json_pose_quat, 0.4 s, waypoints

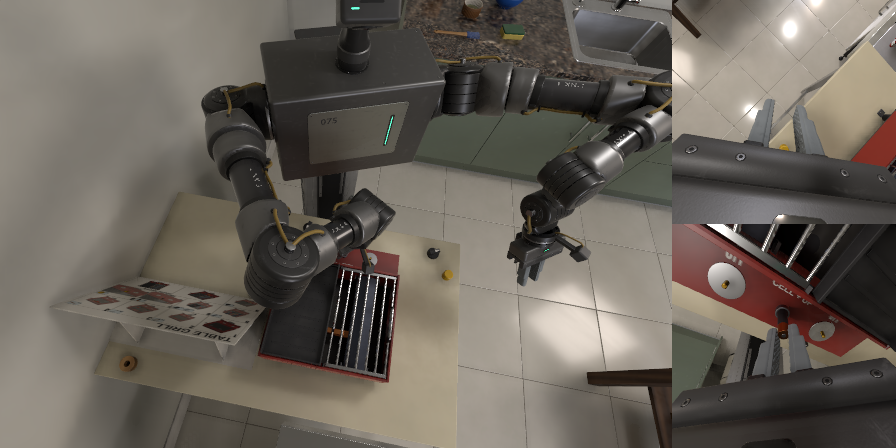R 285 -36 160, -19 -8 -98, 38 -92 0, 12. L 489 361 274, 49 9 -87, 18 -98 0, 25. Base. Camera 613 -175 1027, -42 13 -90, 21 98 5
{"right": {"position": [0.285, -0.036, 0.160], "rotation": [0.022, 0.976, 0.194, -0.100], "gripper": 0.012}, "left": {"position": [0.489, 0.361, 0.274], "rotation": [0.024, -0.962, -0.085, -0.258], "gripper": 0.025}, "base": [0.000, 0.000, 0.000]}

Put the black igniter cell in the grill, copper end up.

{"right": {"position": [0.285, -0.036, 0.149], "gripper": 0.000}}
